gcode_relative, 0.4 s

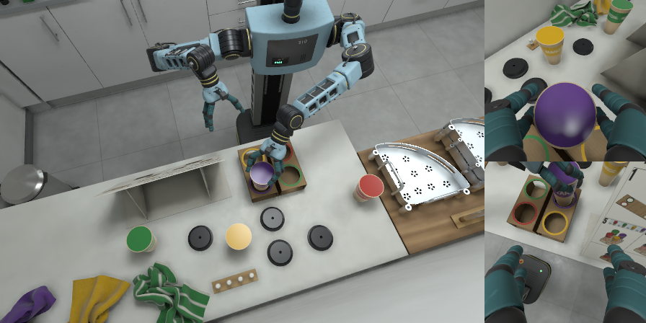R 374 -306 224, 45 21 -87, 42 -91 0, 112, tips 19 -66 131, 19 66 131, -19 66 131, -19 -66 131. L 588 -210 163, 52 -49 -70, -68 -73 0, 72, tips 19 44 131, 19 -44 131, -19 -47 131, -19 47 131. Base. Camera 945 -323 1087, -41 5 -91, 16 99 -2

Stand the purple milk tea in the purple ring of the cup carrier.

T2 G91 G1 X-0.1 Y0.0 Z-27.3 A0.0 B0.0 C0.0 S76.7
T2 M100 (thumb) 0.0 6.5 0.1
T2 M100 (index) 0.0 -6.3 0.0
T2 M100 (middle) 0.0 -4.0 1.9
T2 M100 (ring) 0.0 3.8 1.5
